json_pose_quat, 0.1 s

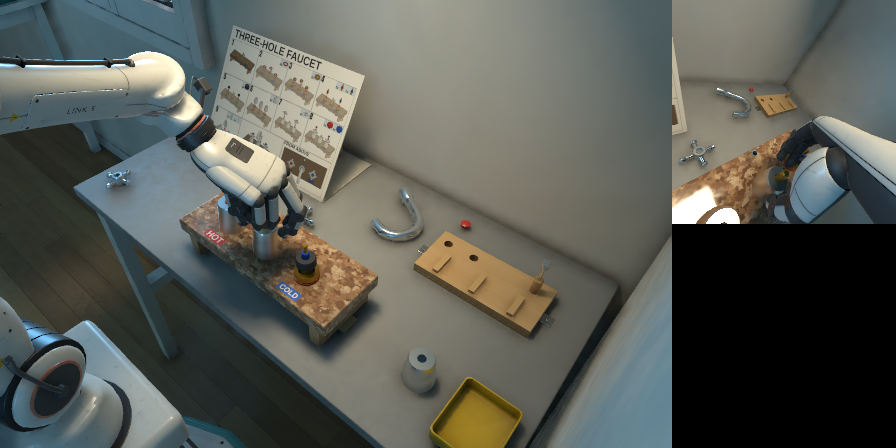R 482 2 160, 0 0 -100, 45 -89 0, 58, tips 21 27 177, 34 106 178, 9 106 178, -14 57 94, -30 56 84. Base. Camera 86 -519 777, 54 47 -70, 66 -76 -1
{"arm": {"position": [0.482, 0.002, 0.160], "rotation": [0.001, 0.972, 0.233, 0.001], "gripper": 0.058, "thumb": [0.021, 0.027, 0.177], "index": [0.034, 0.106, 0.178], "middle": [0.009, 0.106, 0.178], "ring": [-0.014, 0.057, 0.094], "little": [-0.030, 0.056, 0.084]}, "base": [0.000, 0.000, 0.000]}

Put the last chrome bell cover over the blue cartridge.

{"arm": {"position": [0.482, -0.001, 0.195], "rotation": [0.001, 0.965, 0.263, 0.001], "gripper": 0.062, "thumb": [0.021, 0.025, 0.177], "index": [0.034, 0.109, 0.178], "middle": [0.009, 0.108, 0.178], "little": [-0.030, 0.055, 0.084]}}
